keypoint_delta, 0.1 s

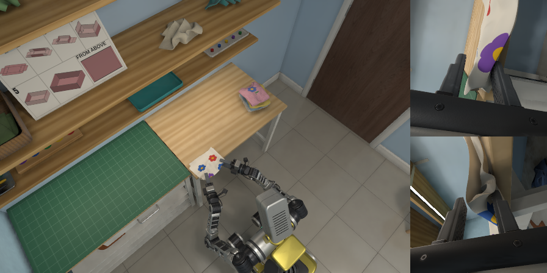R 67 1515 687, -91 9 40, 7 99 -8, 35. L -30 1517 593, -24 10 97, 7 99 -8, 35. Base. Camera 2303, -2 86 50, 100 3 0

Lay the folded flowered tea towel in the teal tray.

R504499496499500501499500501 L502499498500500501501500501
